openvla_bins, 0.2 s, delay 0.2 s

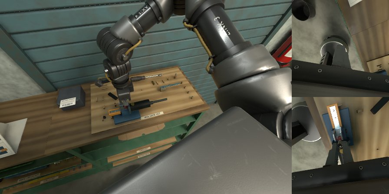R -98 23 570, 0 62 78, -29 -75 59, 13. L -499 188 361, 0 62 79, 36 -73 57, 0. Base. Head -30 52. Camera 592, 0 -62 -79

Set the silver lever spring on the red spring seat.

128 128 129 128 128 128 1 128 128 128 128 128 128 1 128 128 128 128 128
